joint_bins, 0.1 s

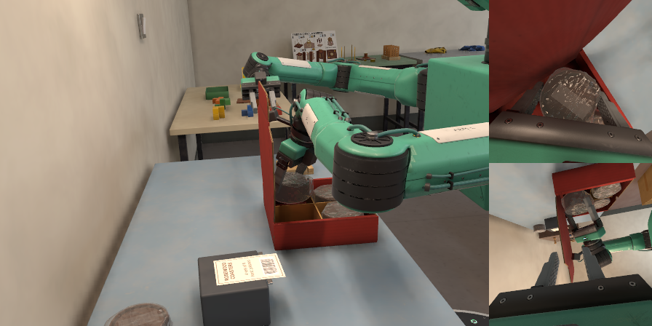R joints 89 67 -77 100 148 -67 116, 560 -241 237, -2 91 -42, -100 -2 0, 40. L joints 91 20 -87 112 75 -78 51, 524 -58 89, 29 -26 -92, -67 -74 0, 89. Torso joints 472. Base. Camera 645 960 492, -2 -95 -32, -100 4 -6

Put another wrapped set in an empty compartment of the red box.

128 128 128 128 128 128 128 94 127 128 128 128 127 128 128 188 128 128 128 128
